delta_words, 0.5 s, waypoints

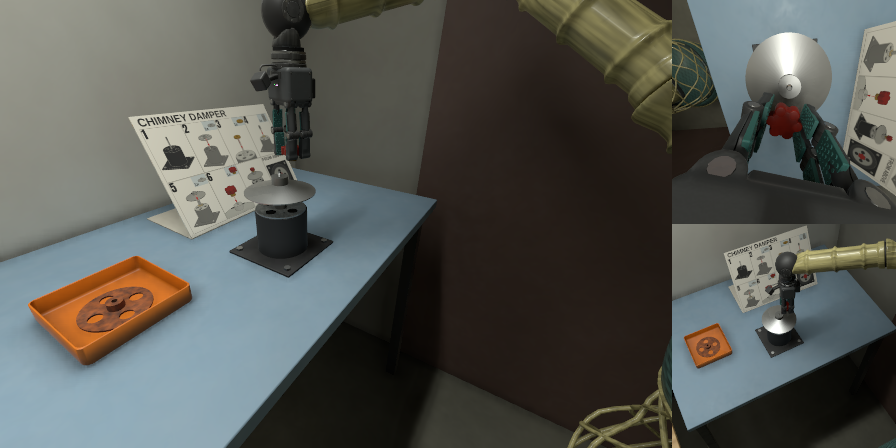R -86 147 635, 0 100 0, -61 0 80, 37. Camera 375, 1 45 89, 100 -3 0

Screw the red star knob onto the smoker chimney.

R left 3 down 5 near 4 ccw 7 close 9
